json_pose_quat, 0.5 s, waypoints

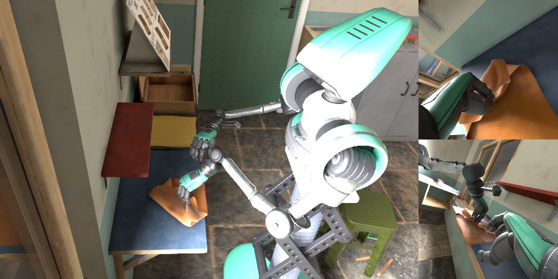R 372 -218 72, 17 59 -79, 52 63 58, 55, tips 15 12 124, 21 81 126, 4 82 125, -13 82 122, -28 85 109. L 443 -49 29, 5 1 -100, -95 -29 -5, 0, tips 14 -41 124, 22 -53 126, 4 -54 125, -13 -53 122, -29 -56 110. Base. Camera 488 904 1063, -9 -78 -62, -100 6 7
{"right": {"position": [0.372, -0.218, 0.072], "rotation": [0.008, -0.284, -0.902, -0.324], "gripper": 0.055, "thumb": [0.015, 0.012, 0.124], "index": [0.021, 0.081, 0.126], "middle": [0.004, 0.082, 0.125], "ring": [-0.013, 0.082, 0.122], "little": [-0.028, 0.085, 0.109]}, "left": {"position": [0.443, -0.049, 0.029], "rotation": [0.020, -0.804, 0.594, -0.017], "gripper": 0.000, "thumb": [0.014, -0.041, 0.124], "index": [0.022, -0.053, 0.126], "middle": [0.004, -0.054, 0.125], "ring": [-0.013, -0.053, 0.122], "little": [-0.029, -0.056, 0.110]}, "base": [0.000, 0.000, 0.000]}

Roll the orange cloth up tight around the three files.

{"right": {"thumb": [0.015, 0.011, 0.124], "middle": [0.004, 0.081, 0.125], "ring": [-0.013, 0.081, 0.122]}, "left": {"position": [0.443, -0.049, 0.031], "gripper": 0.025, "thumb": [0.015, -0.027, 0.124], "index": [0.021, -0.067, 0.125], "middle": [0.004, -0.067, 0.125], "ring": [-0.013, -0.067, 0.122], "little": [-0.028, -0.069, 0.109]}}
